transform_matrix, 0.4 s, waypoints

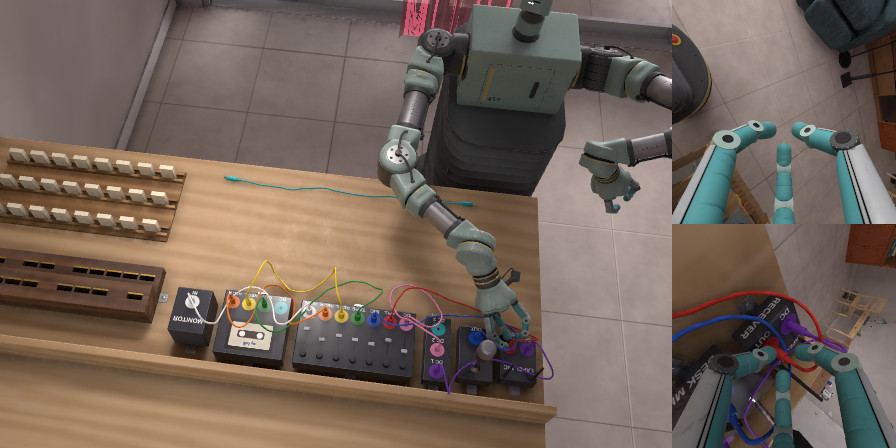R 746 18 75, 59 48 -65, 64 23 74, 27, tips 0 -19 147, 20 11 147, -20 10 147. L 327 304 77, -10 52 -85, -15 83 53, 21, tips 0 19 147, 16 -10 147, -16 -9 147. Base. Camera 1311 -340 1511, -49 -5 -87, -12 99 1
right matrix: -0.503 0.636 0.586 0.746 0.847 0.229 0.479 0.018 0.171 0.737 -0.654 0.075; gripper: 0.027; thumb: 0.000 -0.019 0.147; index: 0.020 0.011 0.147; middle: -0.020 0.010 0.147
left matrix: -0.983 -0.154 -0.098 0.327 -0.182 0.835 0.520 0.304 0.002 0.529 -0.849 0.077; gripper: 0.021; thumb: 0.000 0.019 0.147; index: 0.016 -0.010 0.147; middle: -0.016 -0.009 0.147
base: 0.000 0.000 0.000

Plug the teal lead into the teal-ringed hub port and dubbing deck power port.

right matrix: -0.601 0.626 0.497 0.688 0.796 0.418 0.437 -0.038 0.066 0.658 -0.750 0.115; gripper: 0.022; index: 0.017 0.009 0.147; middle: -0.016 0.010 0.146
left matrix: -0.983 -0.153 -0.098 0.327 -0.181 0.836 0.518 0.269 0.003 0.527 -0.850 0.078; gripper: 0.022; index: 0.016 -0.009 0.147
